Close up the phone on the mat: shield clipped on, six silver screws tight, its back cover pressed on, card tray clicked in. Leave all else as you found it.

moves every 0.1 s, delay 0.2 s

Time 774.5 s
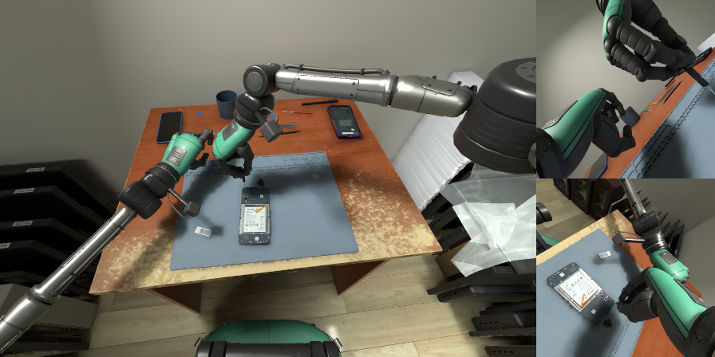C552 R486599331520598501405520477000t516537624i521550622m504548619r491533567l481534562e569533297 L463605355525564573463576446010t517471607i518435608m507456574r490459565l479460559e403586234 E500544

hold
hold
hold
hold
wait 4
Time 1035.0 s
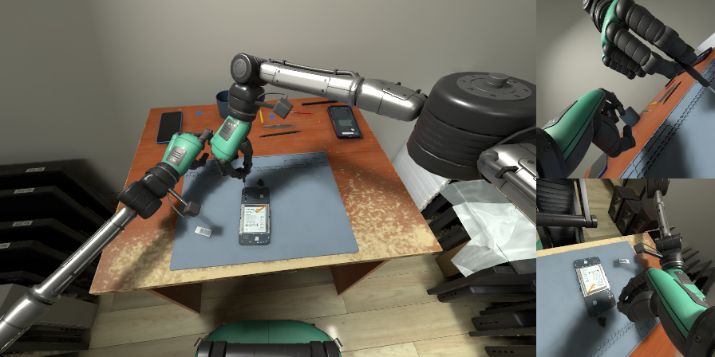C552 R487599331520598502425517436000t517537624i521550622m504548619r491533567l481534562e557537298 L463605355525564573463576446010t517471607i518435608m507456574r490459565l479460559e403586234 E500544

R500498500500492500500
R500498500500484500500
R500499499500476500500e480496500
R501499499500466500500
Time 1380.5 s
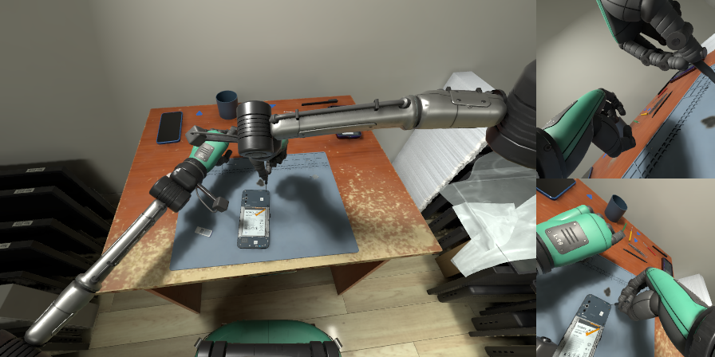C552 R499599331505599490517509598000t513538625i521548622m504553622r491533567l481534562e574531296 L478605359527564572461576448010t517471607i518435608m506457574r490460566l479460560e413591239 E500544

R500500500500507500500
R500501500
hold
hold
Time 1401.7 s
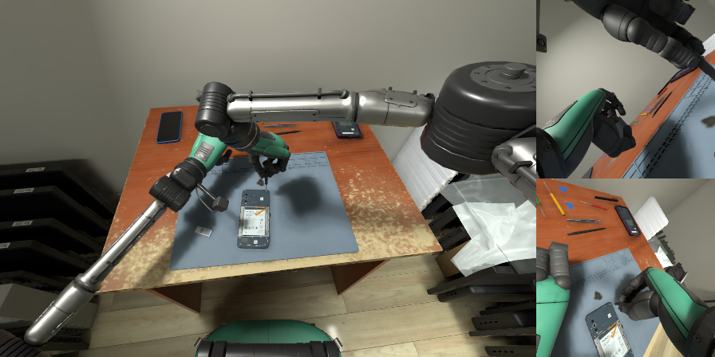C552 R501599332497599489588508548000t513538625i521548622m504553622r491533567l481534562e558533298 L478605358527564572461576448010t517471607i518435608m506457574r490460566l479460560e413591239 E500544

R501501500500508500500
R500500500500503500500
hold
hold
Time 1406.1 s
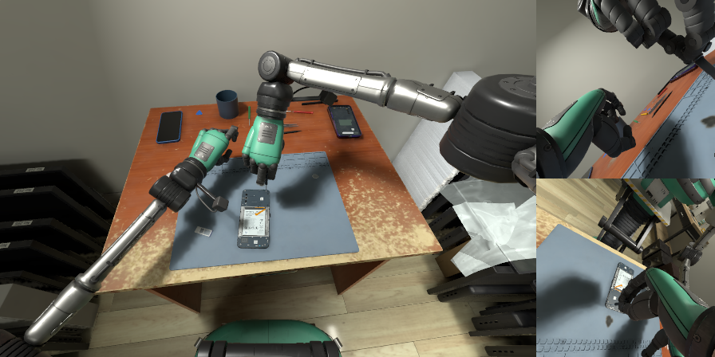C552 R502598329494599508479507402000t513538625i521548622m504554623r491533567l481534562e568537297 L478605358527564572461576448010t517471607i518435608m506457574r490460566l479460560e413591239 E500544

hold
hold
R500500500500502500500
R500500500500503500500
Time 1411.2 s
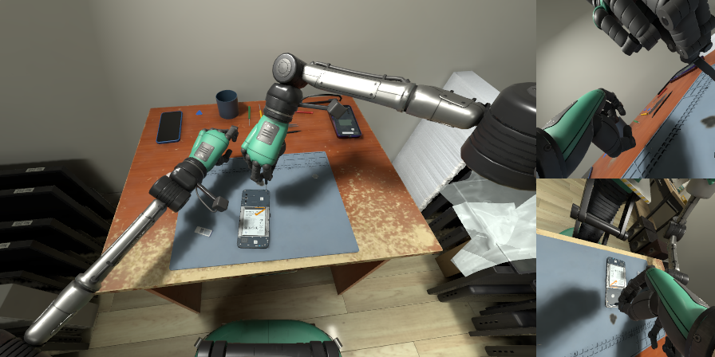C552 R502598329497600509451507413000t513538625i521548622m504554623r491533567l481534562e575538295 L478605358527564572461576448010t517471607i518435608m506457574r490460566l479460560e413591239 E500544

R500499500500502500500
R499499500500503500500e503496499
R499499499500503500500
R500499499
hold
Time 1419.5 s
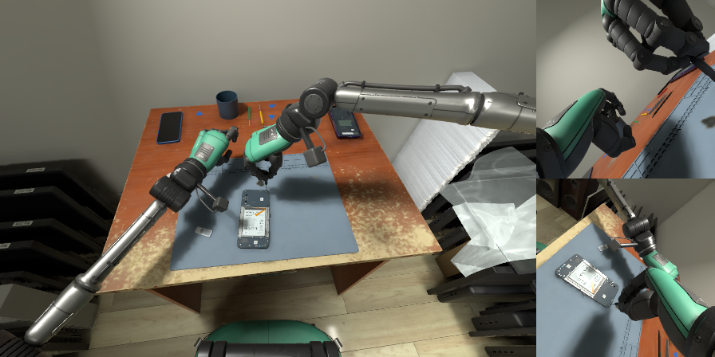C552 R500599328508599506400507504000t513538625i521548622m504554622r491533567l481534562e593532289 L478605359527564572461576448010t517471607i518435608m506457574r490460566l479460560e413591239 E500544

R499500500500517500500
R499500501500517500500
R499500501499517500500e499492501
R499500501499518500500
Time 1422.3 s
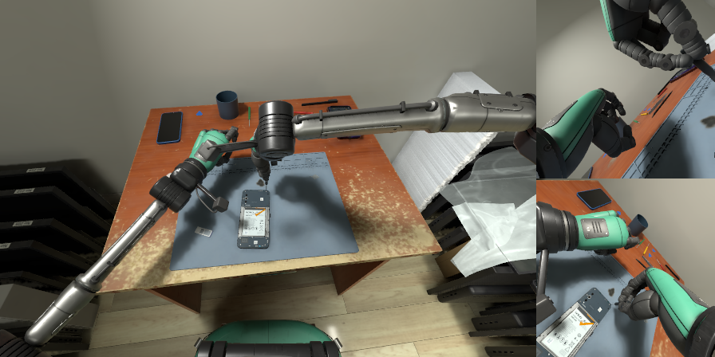C552 R499599330508599493484508598000t513538625i521548622m504554622r491533567l481534562e582530294 L478605359527564572461576448010t517471607i518435608m506457574r490460566l479460560e413591239 E500544

R500501500500506500500
hold
hold
hold
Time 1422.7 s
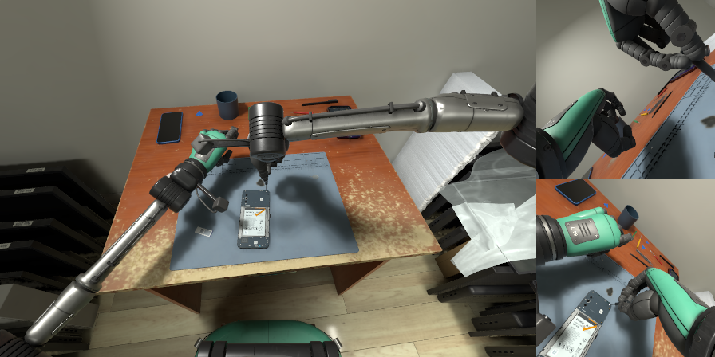C552 R499599330507599492494508599000t513538625i521548622m504553622r491533567l481534562e580531295 L478605359527564572461576448010t517471607i518435608m506457574r490460566l479460560e413591239 E500544

R501501500499504499500
R501501500499509499500
R500501501500513500500
R500501501500515500500
R501501501500517500500
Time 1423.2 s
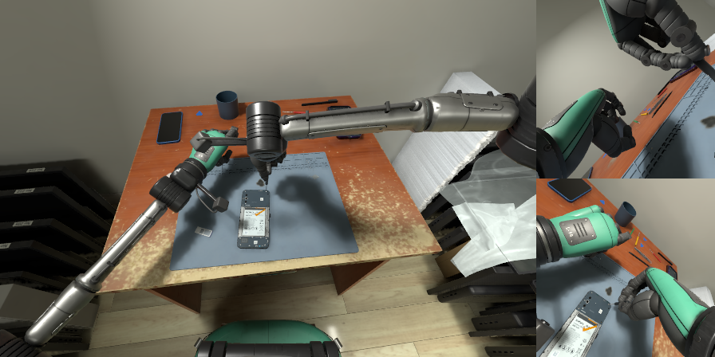C552 R499599331506599491505509600000t513538625i521548622m504553622r491533567l481534562e578531295 L478605359527564572461576448010t517471607i518435608m506457574r490460566l479460560e413591239 E500544

R501501500499517500500e487501504
R501501501499517500500
R500501501500517500500
R500501501500517499500
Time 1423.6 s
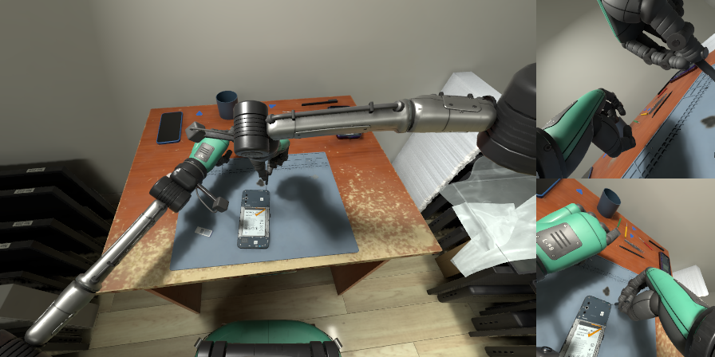C552 R500599331504599490525509596000t513538625i521548622m504553622r491533567l481534562e573532297 L478605359527564572461576448010t517471607i518435608m506457574r490460566l479460560e413592239 E500544

R500501500500517499500
R501501500499517500500
R501501500499517500500
R501501500499517500500
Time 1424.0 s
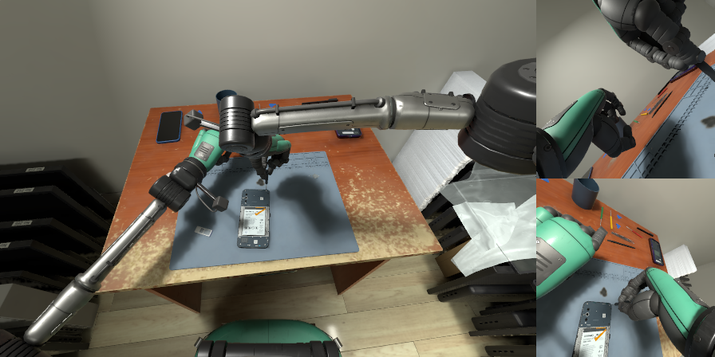C552 R500599331502599489547508588000t513538625i521548622m504553622r491533567l481534562e569534297 L478605358527564572461576448010t517471607i518435608m506457574r490460566l479460560e413591239 E500544

R500501500500517500500
R501501500500515500500e490501501
R501501500500511500500
R501501500499506500500
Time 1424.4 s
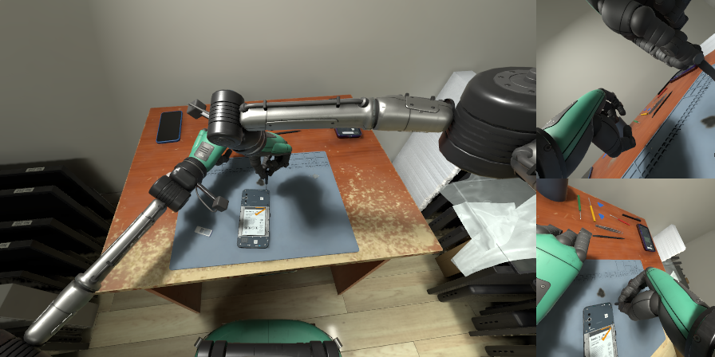C552 R500599331500599489567509574000t513538625i521548622m504553622r491533567l481534562e564535298 L478605358527564572461576448010t517471607i518435608m506457574r490460566l479460560e413591239 E500544

hold
hold
R500501500500504500500
R500501500500509500500
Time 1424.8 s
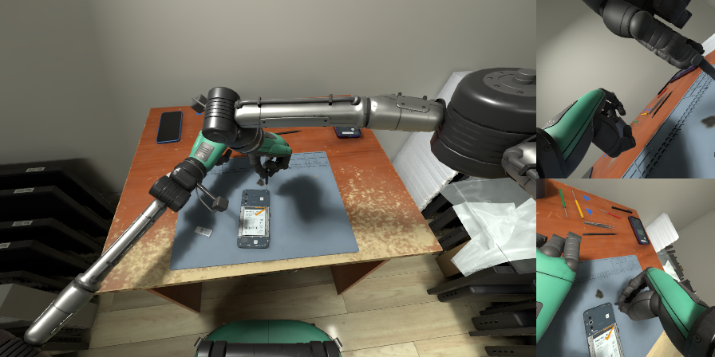C552 R500599331499599488572509568000t513538625i521548622m504553622r491533567l481534562e564535298 L478605358527564572461576448010t517471607i518435608m506457574r490460566l479460560e413591239 E500544

R500501500500514500500e491498501
R500501500499517500500e489493501
R501501501499518500500e488490501
R501501500500518500500e489491501
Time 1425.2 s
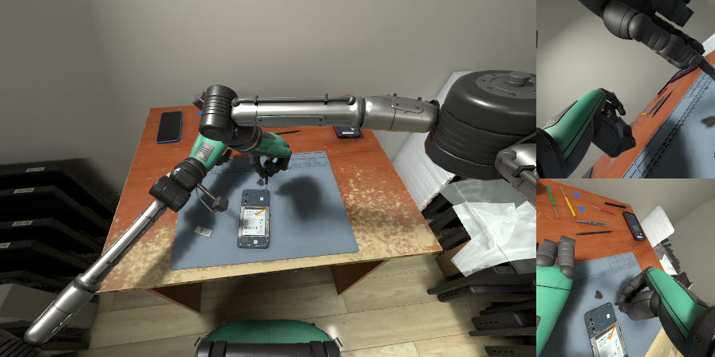C552 R500599331497599489581509558000t513538625i521548622m504553622r491533567l481534562e560535298 L478605358527564572461576448010t517471607i518435608m506457574r490460566l479460560e413591239 E500544

R501501500500516500500
R501501500500512500500
R501501500499507500500
hold
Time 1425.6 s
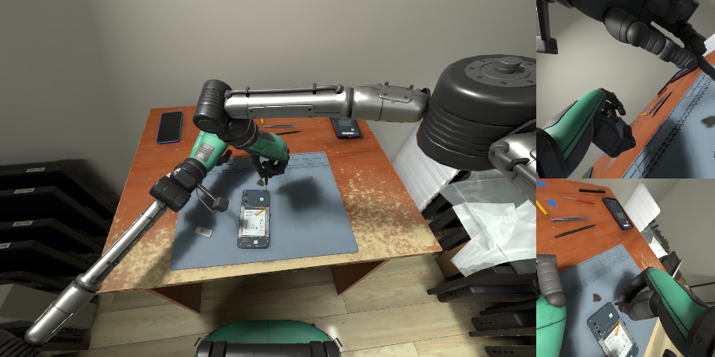C552 R501599332495599490593508537000t513538625i521548622m504553622r491533567l481534562e557533298 L478605359527564572461576448010t517471607i518435608m506457574r490460566l479460560e413591239 E500544

hold
hold
R500500501500500500500e499496500
R500498501e498492501
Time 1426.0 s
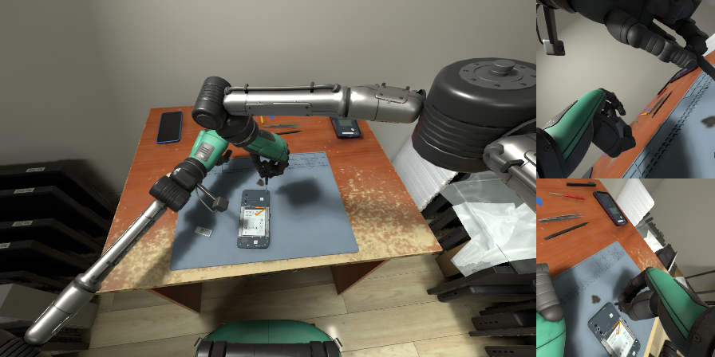C552 R501599332495599490594509533000t513538625i521548622m504553622r491533567l481534562e557533298 L478605358527564572461576448010t517471607i518435608m506457574r490460566l479460560e413591239 E500544

R499497501500497501500e500490501
R499498500499492501500e503490501
R499497500500481500500
R498499499500469500500
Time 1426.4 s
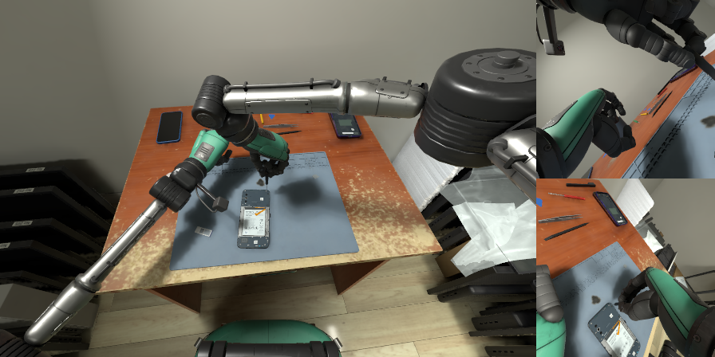C552 R501598332494599489593509535000t513538625i521548622m504554623r491533567l481534562e557530298 L478605358527564572461576448010t517471607i518435608m506457574r490460566l479460560e413591239 E500544

R497499499500456501500
R497500499500447501500
R497499498501442501500
R497499496501441501500e539488492
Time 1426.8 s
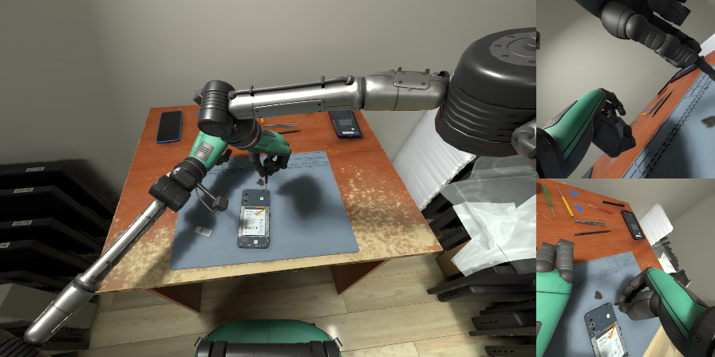C553 R500598331500599487567510574000t513538625i521548622m504554623r491533567l481534562e565526298 L478605358527564572461576448010t517471607i518435608m506457574r490460566l479460560e413591239 E500544

R498499496501441501500e540488490
R499499496501441501500e539491488
R500500495501441501500e537495487
R500499496500442501500e534495486
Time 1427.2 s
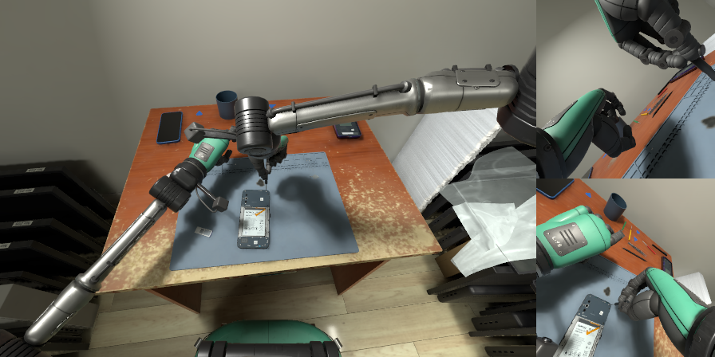C552 R499598330508599491492509599000t513538625i521548622m504554623r491533567l481534562e580522294 L478605358527564572461576448010t517471607i518435608m506457574r490460566l479460560e413591239 E500544

R501499497500446501500e523496489
R501499498500452501500
R502499498500456501500
R502499499500457501500
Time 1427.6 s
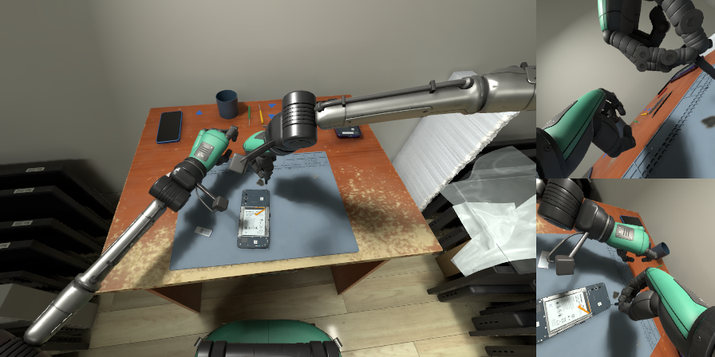C552 R499598328512599500420509559000t513538625i521548622m504554623r491533567l481534562e590520290 L478605358527564572461576448010t517471607i518435608m506457574r490460566l479460560e413591239 E500544

R502499499500458501500
R502500499500455501500e501532500
R503500499500451501500
R504501499500446501500
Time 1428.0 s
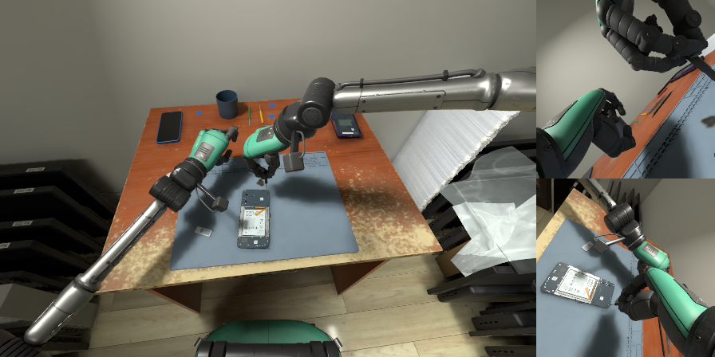C552 R500598328510599506401509512000t513538625i521548622m504554623r491533567l481534562e592527290 L478605358527564572461576448010t517471607i518435608m506457574r490460566l479460560e413591239 E500544

R504500500500443501500
R503500500500441501500
R503500501501440500500e457505515
R503500502501443500500
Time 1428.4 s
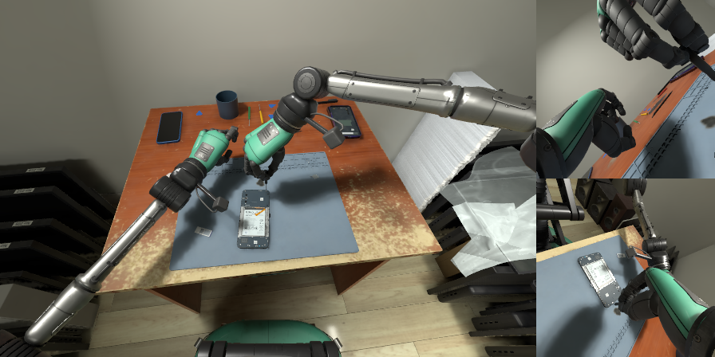C552 R501598328500599510426507433000t513538625i521548622m504554623r491533567l481534562e582536293 L478605359527564572461576448010t517471607i518435608m506457574r490460566l479460560e413591239 E500544

R503500503501452500500
R502500502501466500500e471496506
hold
R500500500501498499500
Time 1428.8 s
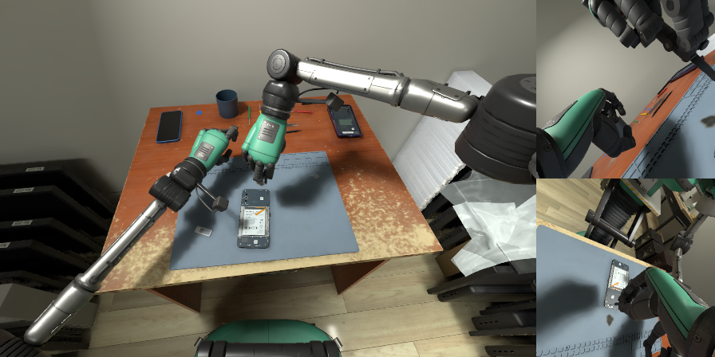C553 R502598329492599508482507402000t513538625i521548622m504554623r491533567l481534562e568536297 L478604358527564572461576448010t517471607i518435608m506457574r490460566l479460560e413591239 E500544

R500502499500505498500
R500502500500506499500
hold
hold
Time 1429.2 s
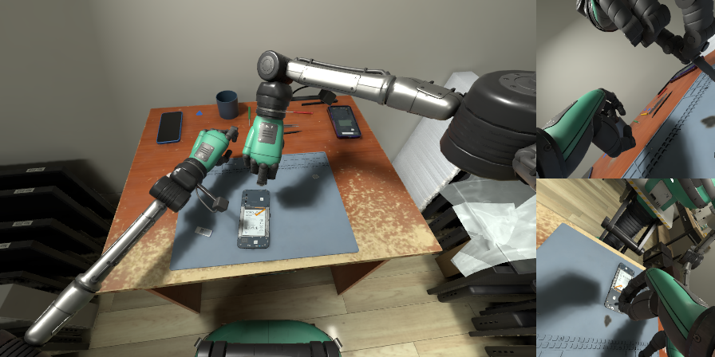C552 R502598329494599509482508402000t513538625i521548622m504554623r491533567l481534562e567536297 L478605359527564572461576448010t517471607i518435608m506457574r490460566l479460560e413591239 E500544

hold
hold
R500499500500502500500
R500499499500504500500
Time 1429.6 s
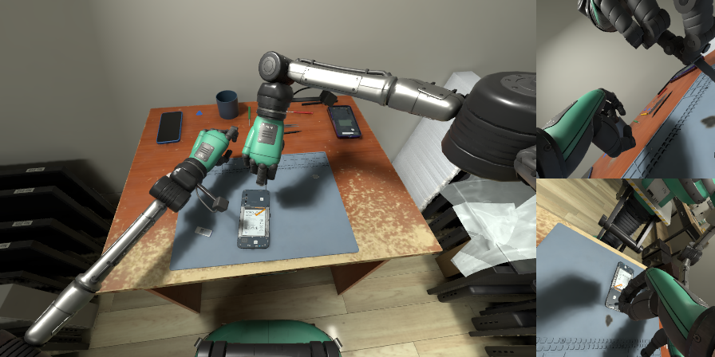C552 R502599329494599509480508402000t513538625i521548622m504554623r491533567l481534562e568536297 L478605358527564572461576448010t517471607i518435608m506457574r490460566l479460560e413591239 E500544

R500500499
hold
hold
hold
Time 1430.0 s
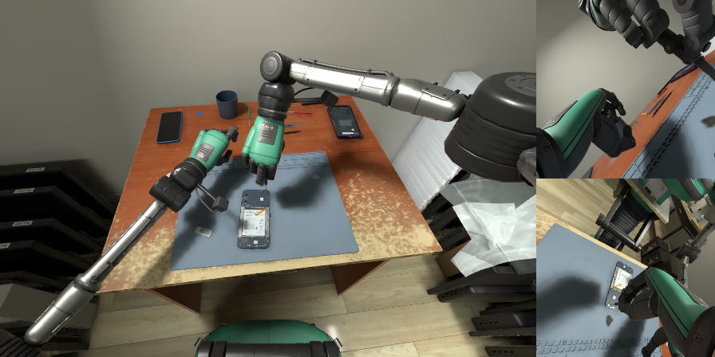C552 R502599329494599509477508403000t513538625i521548622m504554623r491533567l481534562e569536297 L478605358527564572461576448010t517471607i518435608m506457574r490460566l479460560e413591239 E500544

R500499500500502500500
R500499500500504500500
hold
hold
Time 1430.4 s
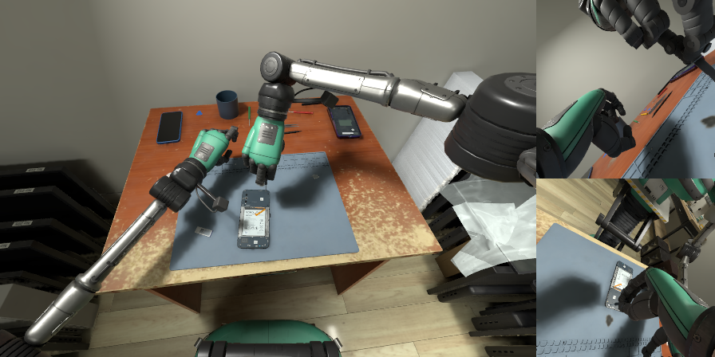C552 R502599329494599509475508403000t513538625i521548622m504554623r491533567l481534562e569536297 L478605358527564572461576448010t517471607i518435608m506457574r490460566l479460560e413591239 E500544

R500500500500502500500
R500500500500504500500
hold
hold
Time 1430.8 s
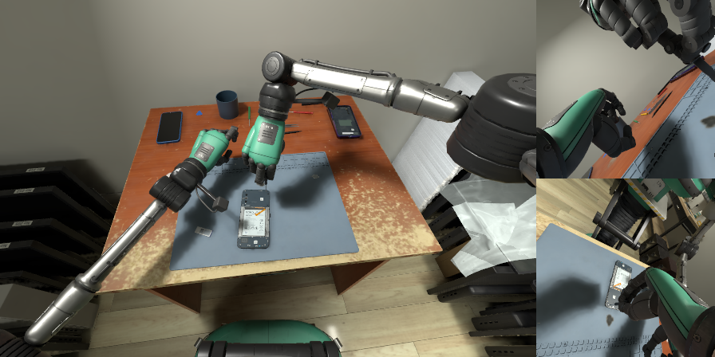C552 R502599329495599510471508405000t513538625i521548622m504554623r491533567l481534562e570537297 L478605359527564572461576448010t517471607i518435608m506457574r490460566l479460560e413591239 E500544

R500499499500502500500
R500499499500504500500
hold
R500500500
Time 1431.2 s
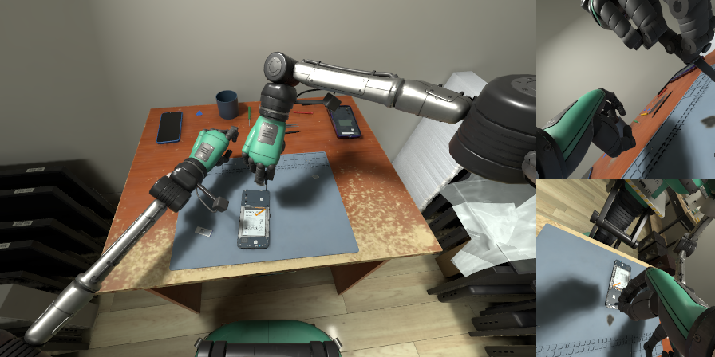C552 R502599329495599510468508405000t513538625i521548622m504554623r491533567l481534562e571537296 L478605359527564572461576448010t517471607i518435608m506457574r490460566l479460560e413591239 E500544

hold
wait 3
R500500500
hold
hold
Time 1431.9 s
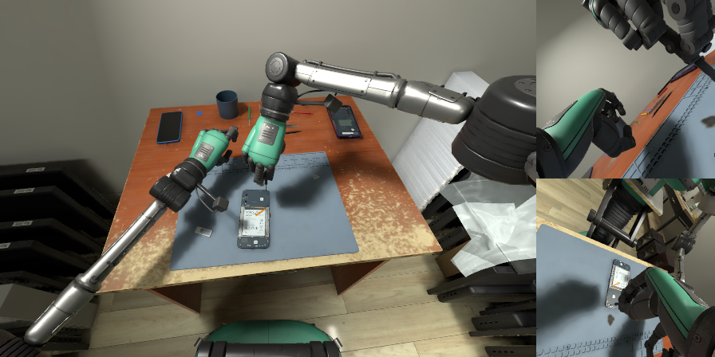C552 R502599329495599510467508406000t513538625i521548622m504554623r491533567l481534562e571537296 L478605358527564572461576448010t517471607i518435608m506457574r490460566l479460560e413591239 E500544

hold
R500501499
hold
R501501500500501500500
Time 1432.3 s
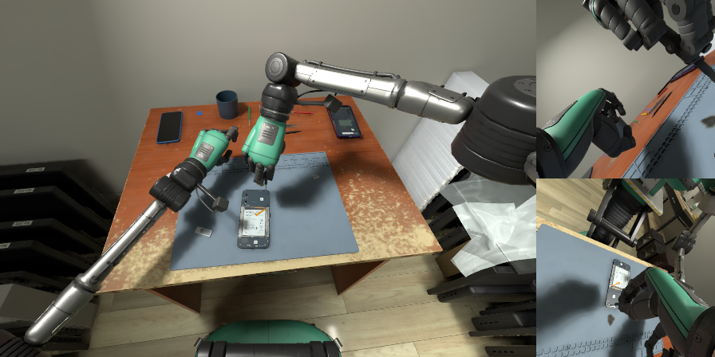C552 R502599329495599510467508406000t513538625i521548622m504554623r491533567l481534562e571537296 L478605358527564572461576448010t517471607i518435608m506457574r490460566l479460560e413591239 E500544

R501500500500504500500
R500500500500507500500
R499500499500511500500
R499500499500514500500
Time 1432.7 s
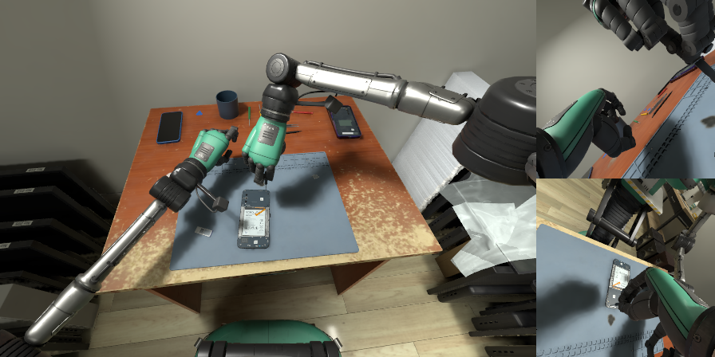C552 R502599329495599510462508408000t513538625i521548622m504554622r491533567l481534562e572537296 L478605359527564572461576448010t517471607i518435608m506457574r490460566l479460560e413591239 E500544

R499500499500515500500e512498497
R500500499500515500500
R499500499499515500500
R499500499499516500500
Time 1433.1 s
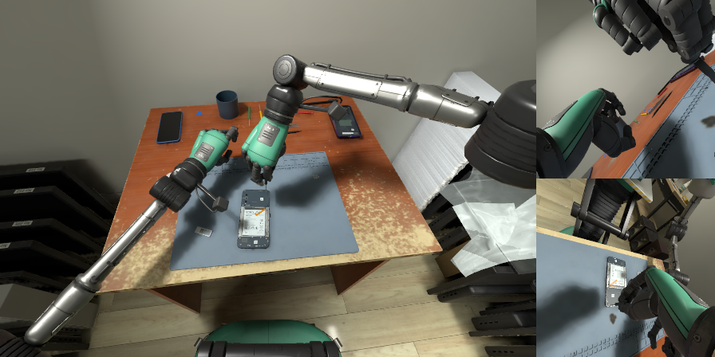C552 R502599329497599511447508416000t513538625i521548622m504554623r491533567l481534562e577537295 L478605359527564572461576448010t517471607i518435608m506457574r490460566l479460560e413591239 E500544

R499499499500516500500
R499499500500515500500
R499500500500512500500
R499500500500510500500
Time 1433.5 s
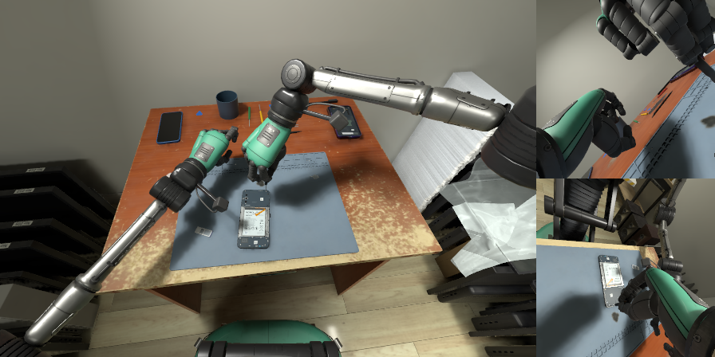C552 R502599328500599511430508429000t513538625i521548622m504554623r491533567l481534562e581537293 L478605359527564572461576448010t517471607i518435608m506457574r490460566l479460560e413591239 E500544

Re505496499
hold
hold
R500500499500500500500
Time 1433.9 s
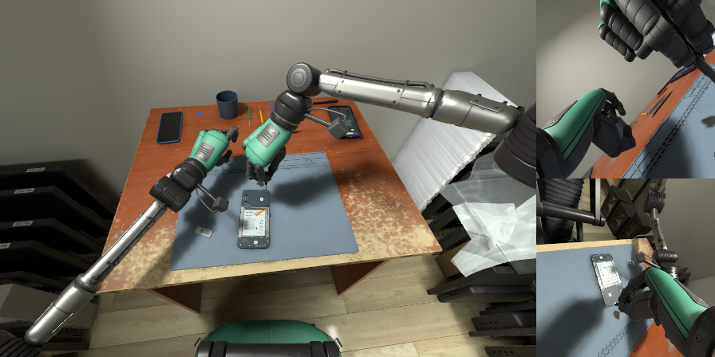C552 R501599328501599510422508438000t513538625i521548622m504554623r491533567l481534562e583536293 L478605358527564572461576448010t517471607i518435608m506457574r490460566l479460560e413591239 E500544

hold
hold
hold
hold
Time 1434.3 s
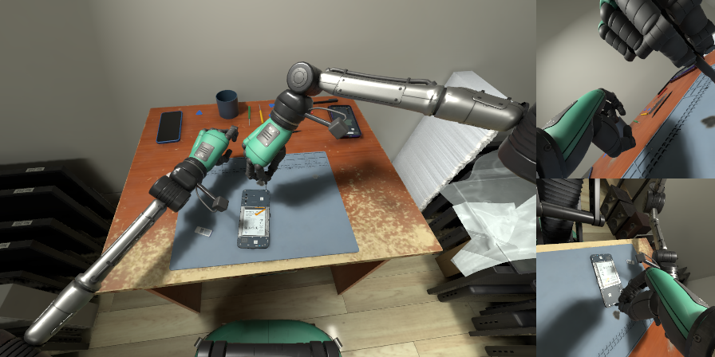C552 R501599328501599511422508438000t513538625i521548622m504554623r491533567l481534562e583536293 L478605358527564572461576448010t517471607i518435608m506457574r490460566l479460560e413591239 E500544

hold
hold
hold
R500498500500501500500
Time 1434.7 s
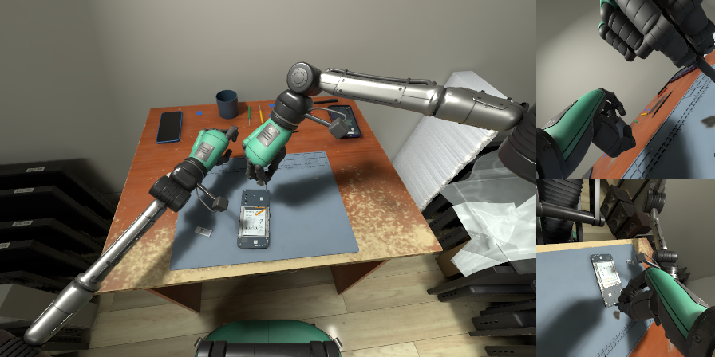C552 R501599328501599510422507438000t513538625i521548622m504554623r491533567l481534562e583536293 L478605358527564572461576448010t517471607i518435608m506457574r490460566l479460560e413591239 E500544

R500497501
R500497501500498500500
R500498500500492500500
R501498500500483500500
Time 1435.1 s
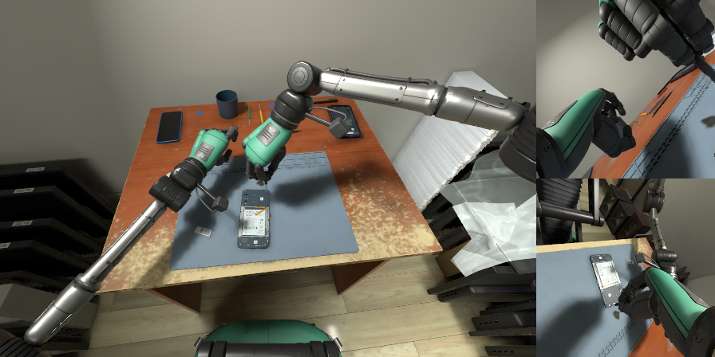C552 R501598328501599510422508438000t513538625i521548622m504554623r491533567l481534562e583536293 L478605358527564572461576448010t517471607i518435608m506457574r490460566l479460560e413591239 E500544

R502499501500475500500
R502499501500465500500e473500508
R502500501501459500500
R502499502501461500500
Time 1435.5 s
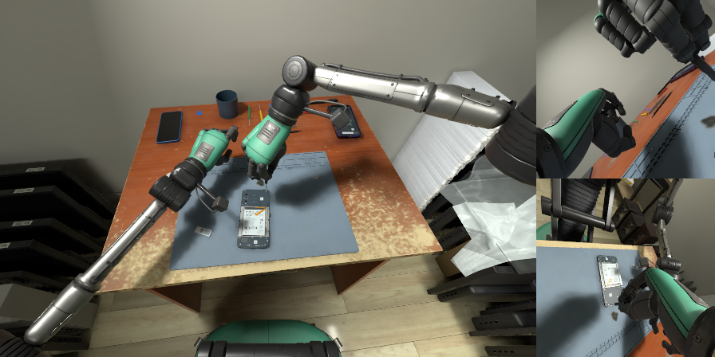C552 R502598329498599510440507420000t513538625i521548622m504554623r491533567l481534562e576536295 L478605358527564572461576448010t517471607i518435608m506457574r490460566l479460560e413591239 E500544

R501500502500468500500
hold
R500501500500497500500e496497501
R501501499500505500500
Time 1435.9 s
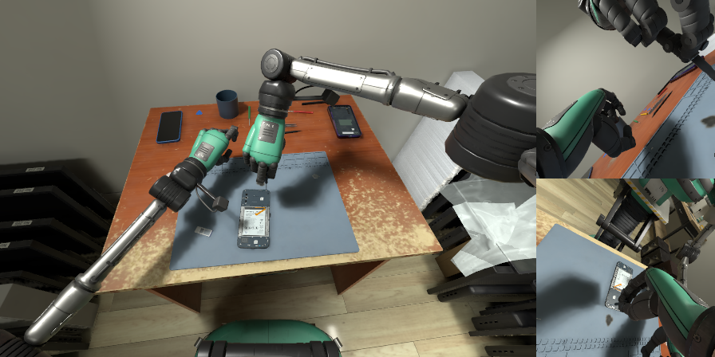C553 R502598329493599508487507401000t513538625i521548622m504554623r491533567l481534562e566536297 L478605358527564572461576448010t517471607i518435608m506457574r490460566l479460560e413591239 E500544

R500501499500507500500
hold
hold
hold
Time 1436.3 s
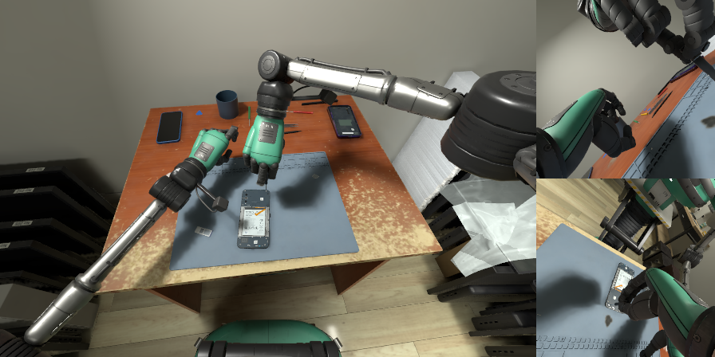C552 R502598329493599509480507402000t513538625i521548622m504554623r491533567l481534562e568536297 L478605358527564572461576448010t517471607i518435608m506457574r490460566l479460560e413591239 E500544

R500500500500502500500
R500500499500504500500
hold
hold
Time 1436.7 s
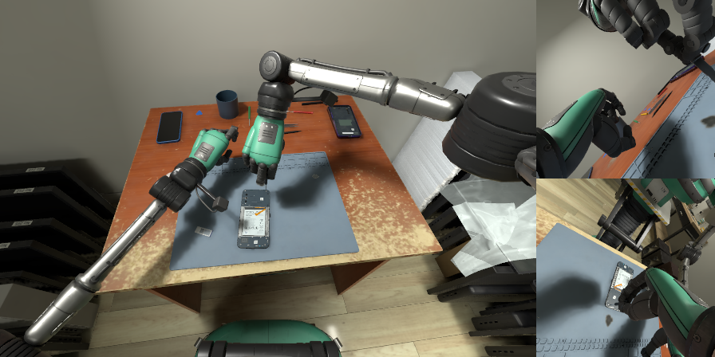C552 R502599329494599509478507403000t513538625i521548622m504554623r491533567l481534562e568536297 L478605358527564572461576448010t517471607i518435608m506457574r490460566l479460560e413591239 E500544

hold
R500499500500502500500
R500499500500504500500
hold
hold
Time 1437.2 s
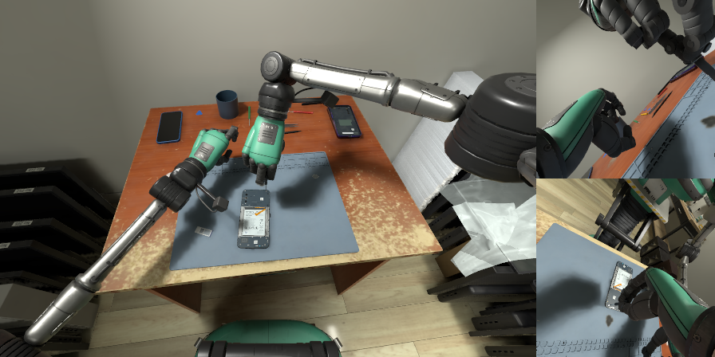C552 R502598329494599509474507404000t513538625i521548622m504554623r491533567l481534562e569536297 L478605358527564572461576448010t517471607i518435608m506457574r490460566l479460560e413591239 E500544

R500500500500502500500
R500500500500504500500
hold
hold
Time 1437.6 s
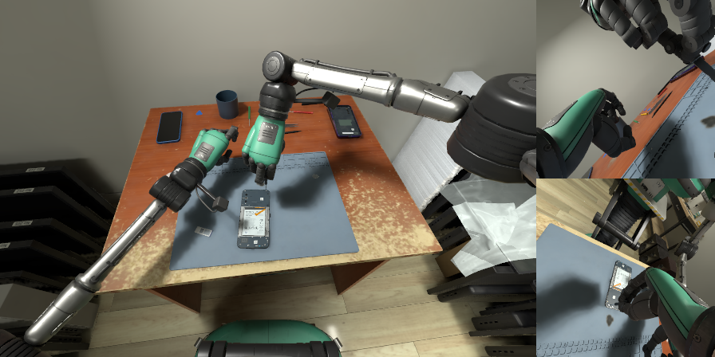C552 R502599329494599509471507405000t513538625i521548622m504554623r491533567l481534562e570537297 L478605358527564572461576448010t517471607i518435608m506457574r490460566l479460560e413591239 E500544

R500500500500502500500
R500500500500504500500
hold
R500499499
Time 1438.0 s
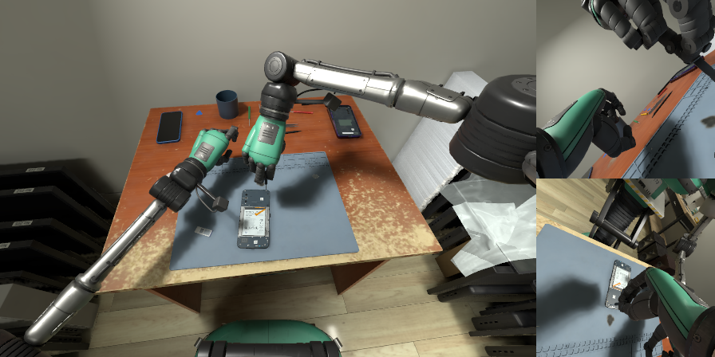C552 R502599329495599509468507405000t513538625i521548622m504554623r491533567l481534562e571537296 L478605358527564572461576448010t517471607i518435608m506457574r490460566l479460560e413591239 E500544

hold
hold
hold
R500500500500502500500
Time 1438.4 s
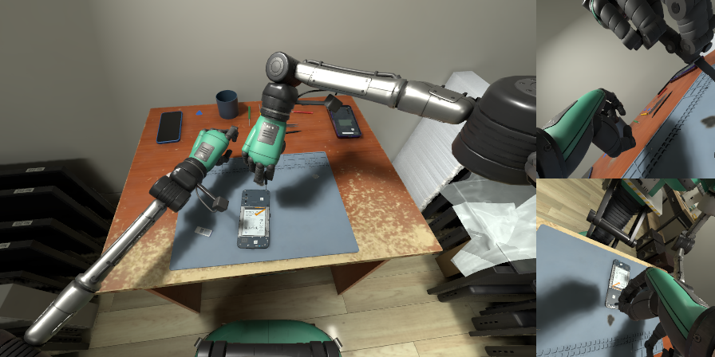C552 R502598329495599510466507406000t513538625i521548622m504554623r491533567l481534562e571537296 L478605358527564572461576448010t517471607i518435608m506457574r490460566l479460560e413591239 E500544

R500500500500504500500
hold
hold
R500499500500502500500
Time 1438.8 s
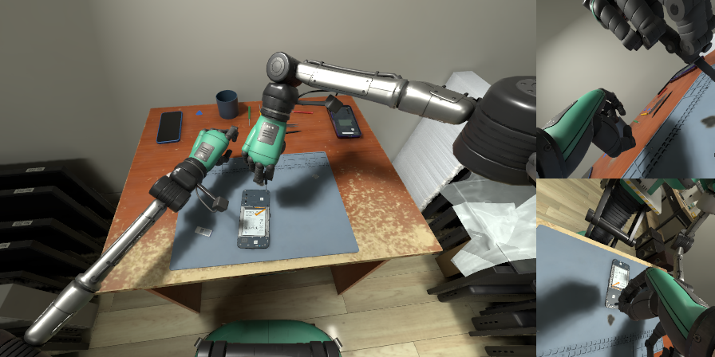C552 R502599329495599510463507407000t513538625i521548622m504554623r491533567l481534562e572537296 L478605358527564572461576448010t517471607i518435608m506457574r490460566l479460560e413591239 E500544

R500499500500503500500
R500500499500503500500
R500500499
hold
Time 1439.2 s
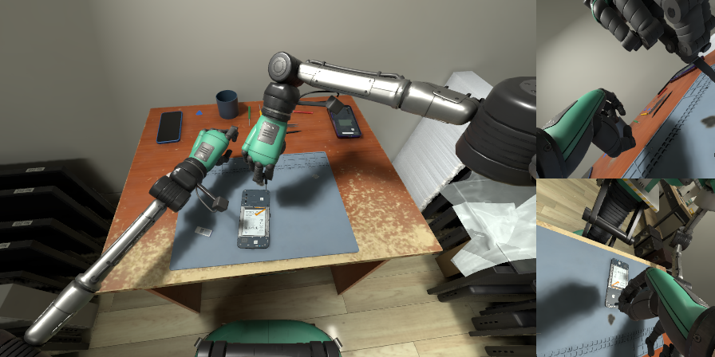C552 R502598329495599510461507408000t513538625i521548622m504554623r491533567l481534562e573537296 L478605358527564572461576448010t517471607i518435608m506457574r490460566l479460560e413591239 E500544

hold
R500500500
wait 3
R500499500
R500499500500501500500
